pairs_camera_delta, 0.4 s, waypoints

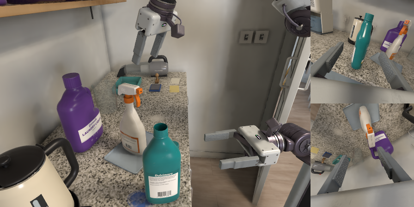R -29 -136 570, -30 68 67, -61 41 -68, 73. L 156 120 503, -99 10 -10, -13 -47 87, 91. Camera 1426, -4 -87 -49

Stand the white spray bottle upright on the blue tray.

done
